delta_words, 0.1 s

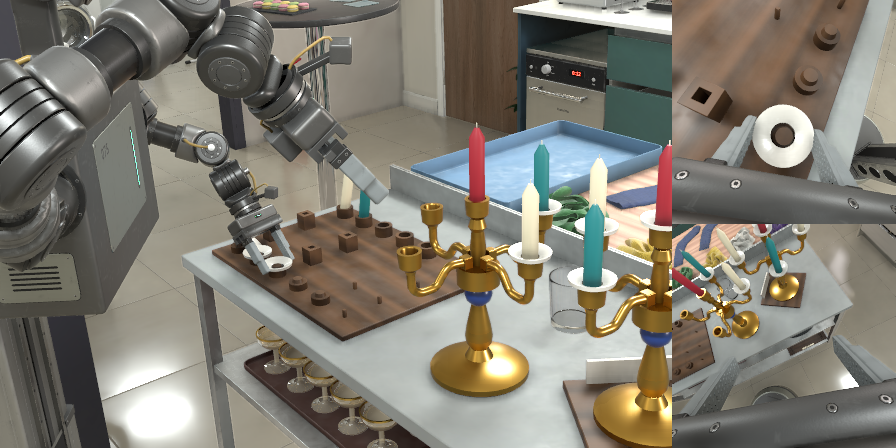R -3 364 1024, 56 78 28, 35 8 -93, 110. L -190 847 1833, 44 80 -41, -67 0 -74, 64. Camera 889, -3 39 92, 100 7 0

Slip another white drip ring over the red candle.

R right 0 L right 3 up 29 near 3 tipaway 0 close 2
